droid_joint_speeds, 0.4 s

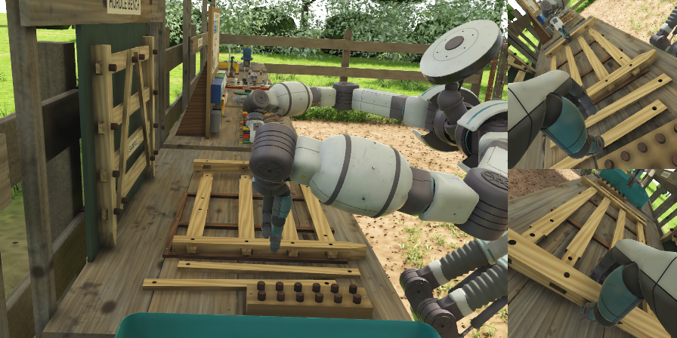R joints 127 58 -92 91 122 -70 -64, 753 -283 56, 1 -2 -100, 0 100 -2, 34, tips 22 30 153, 30 84 154, 6 85 155. L joints 116 64 -64 66 117 -101 -82, 747 545 136, 0 0 -100, 1 100 0, 42, tips 21 -27 153, 30 -90 154, 6 -89 154. Torso joints 280. Base. Camera 834 1540 588, -3 -96 -29, -100 2 5

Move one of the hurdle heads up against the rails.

[-0.09, 0.01, -0.01, 0.05, -0.05, 0.09, -0.01, 0.84, 0.000, 0.000, 0.000, 0.000, 0.000, 0.000, 0.000, 0.000, 0.000, -0.01, 0.00, 0.00, 0.00, 0.00, 0.01, -0.01, 0.64, 0.000, 0.000, 0.000, 0.000, 0.000, 0.000, 0.000, 0.000, 0.000, 0.004, 0.000, 0.000, 0.000]
